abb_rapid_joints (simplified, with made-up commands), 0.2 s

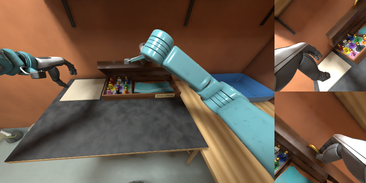R joints 85 16 -55 104 17 -95 57, 630 -54 216, 46 1 -89, 89 1 46, 0, tips 14 46 123, 17 53 124, 7 45 63. L joints 103 72 -73 124 62 -68 49, 540 283 188, 26 -3 -97, -96 13 -26, 59, tips 15 -10 124, 21 -84 126, 4 -84 126. Torso joints 228. Base. Head -3 43. Camera 185 -4 427, 73 -4 -68, -5 -100 0
T_ROB_R: MoveAbsJ [84.8,16.0,-55.1,104.3,16.9,-95.5,56.6], v10, fine, tool0;
T_ROB_R: g_MoveTo 0.0;
T_ROB_R: Set_thumb [13.8,45.5,122.6];
T_ROB_R: Set_index [17.2,52.6,123.8];
T_ROB_R: Set_middle [6.5,45.0,63.0];
T_ROB_L: MoveAbsJ [102.6,71.7,-73.4,124.3,62.5,-68.1,49.3], v10, fine, tool0;
T_ROB_L: g_MoveTo 59.4;
T_ROB_L: Set_thumb [15.2,-9.9,124.1];
T_ROB_L: Set_index [21.5,-84.3,125.5];
T_ROB_L: Set_middle [4.0,-84.2,125.5];
Set_torso [227.8];
Set_base [0.0,0.0,0.0];
Set_head [-2.9,43.0];

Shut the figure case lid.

T_ROB_R: MoveAbsJ [83.8,16.4,-55.1,106.7,16.9,-97.2,57.2], v60, fine, tool0;
T_ROB_R: Set_thumb [19.3,71.9,108.4];
T_ROB_R: Set_index [22.5,27.3,109.2];
T_ROB_R: Set_middle [6.5,44.7,63.1];
T_ROB_L: MoveAbsJ [102.6,71.7,-73.4,124.5,62.5,-68.1,49.4], v10, fine, tool0;
T_ROB_L: g_MoveTo 59.7;
T_ROB_L: Set_thumb [15.2,-9.7,124.1];
T_ROB_L: Set_index [21.4,-84.5,125.5];
T_ROB_L: Set_middle [4.0,-84.4,125.5];
Set_base [-0.2,0.0,0.0];
Set_head [-2.9,42.8];
